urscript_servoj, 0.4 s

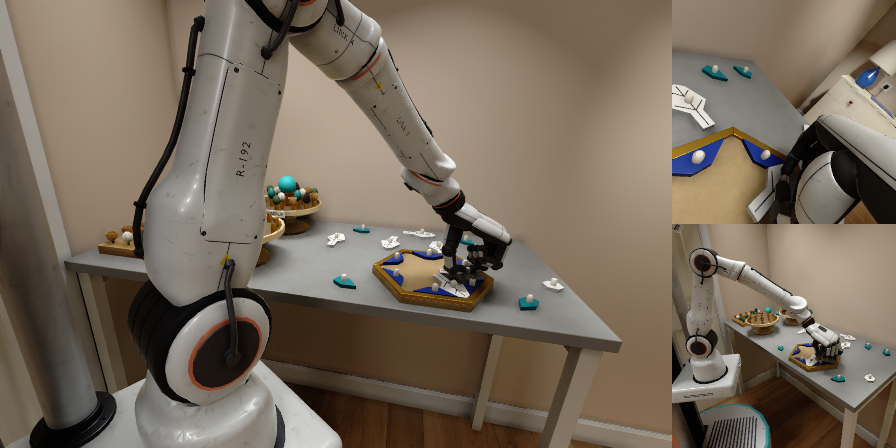R joints 1 9 117 -58 33 66, 643 -69 26, 4 -2 -100, 81 -58 5, 0, tips 24 50 154, 26 81 156, 9 62 97, -14 58 87, -31 57 79. Torso joints 360. Base. Camera -46 -300 361, 68 66 -32, 70 -71 3
servoj([0.0101, 0.1651, 2.0394, -1.0092, 0.5710, 1.1481])
rq_move(255)
set_thumb([0.024, 0.050, 0.154])
set_index([0.026, 0.081, 0.156])
set_middle([0.009, 0.062, 0.097])
set_ring([-0.014, 0.058, 0.087])
set_little([-0.031, 0.057, 0.079])
set_torso([0.360])
set_base([0.000, 0.000, 0.0000])

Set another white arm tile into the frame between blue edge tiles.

servoj([0.0139, 0.1704, 2.0404, -1.0091, 0.5582, 1.1465])
rq_move(248)
set_thumb([0.024, 0.047, 0.154])
set_index([0.025, 0.084, 0.156])
set_little([-0.030, 0.056, 0.079])
